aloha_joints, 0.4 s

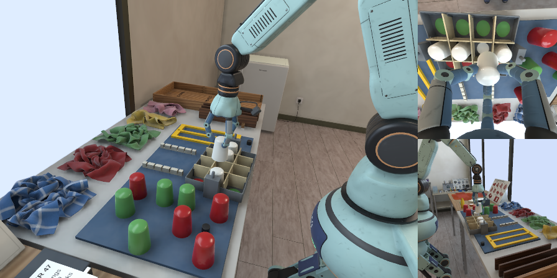R joints 16 12 119 4 41 -77, 377 -110 971, 1 0 -100, 53 85 1, 38, tips 0 -26 146, 24 14 146, -23 14 146. Torso joints 271. Base. Camera 265 562 1331, 20 -86 -47, -96 -26 8
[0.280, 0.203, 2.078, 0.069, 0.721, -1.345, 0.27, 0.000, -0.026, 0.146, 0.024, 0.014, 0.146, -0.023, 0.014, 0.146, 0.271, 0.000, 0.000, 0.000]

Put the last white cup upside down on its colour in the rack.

[0.313, 0.255, 2.114, 0.068, 0.641, -1.389, 0.16, 0.000, -0.018, 0.143, 0.014, 0.008, 0.142, -0.012, 0.008, 0.142, 0.271, 0.000, 0.000, 0.000]
